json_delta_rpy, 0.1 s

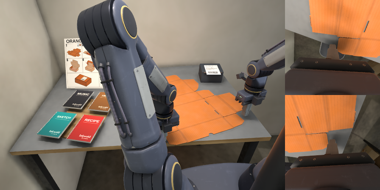R 402 -264 25, 0 0 -100, 21 -98 0, 0. L 316 127 25, 0 0 -100, 21 -98 0, 0. Base. Camera -176 226 596, 82 -5 -58, -10 -99 -6

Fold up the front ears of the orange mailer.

{"right": {"position": {"x": -0.5, "y": -0.5, "z": -2.9}}, "left": {"position": {"x": -0.1, "y": 0.0, "z": -2.7}}}
